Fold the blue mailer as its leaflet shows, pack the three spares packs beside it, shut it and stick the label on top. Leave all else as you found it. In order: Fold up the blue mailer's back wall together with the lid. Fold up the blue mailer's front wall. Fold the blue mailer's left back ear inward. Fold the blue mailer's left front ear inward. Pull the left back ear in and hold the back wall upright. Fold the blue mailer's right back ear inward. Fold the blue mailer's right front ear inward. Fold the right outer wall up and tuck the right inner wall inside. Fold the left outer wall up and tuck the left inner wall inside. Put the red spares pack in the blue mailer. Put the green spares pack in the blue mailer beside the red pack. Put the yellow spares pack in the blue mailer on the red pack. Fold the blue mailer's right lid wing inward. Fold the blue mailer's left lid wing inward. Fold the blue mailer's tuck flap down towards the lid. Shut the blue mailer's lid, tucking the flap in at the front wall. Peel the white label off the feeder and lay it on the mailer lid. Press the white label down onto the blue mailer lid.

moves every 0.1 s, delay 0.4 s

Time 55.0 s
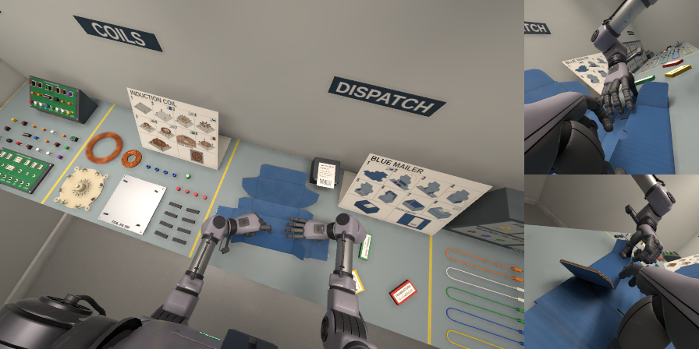C569 R547728267481598501402481510096t515462606i529632604m505633605r481633602l455624583e550651202 L500722271546589492414541470030t517485610i524423610m505456575r489460566l473462560e440650203

Lt487507495
Rt503501501 Lt487506495
L498506502
L498501499
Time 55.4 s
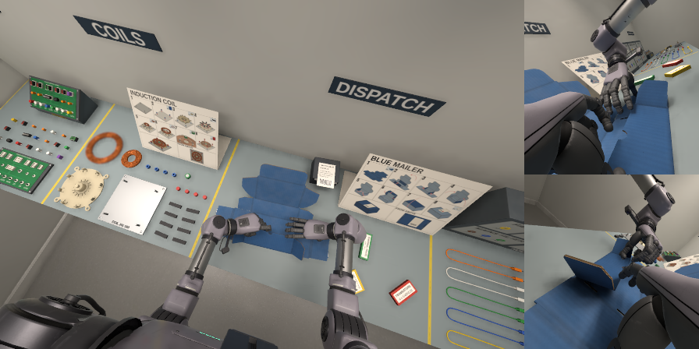C569 R547728267481598501402481510096t515462606i529632604m505633605r481633602l455624583e550651202 L500723271546589492414542470029t517484609i524423610m505456575r489460566l473462560e440650203

L497496495
L496492492
L497492492
Ri500499501 L498493491t506502499
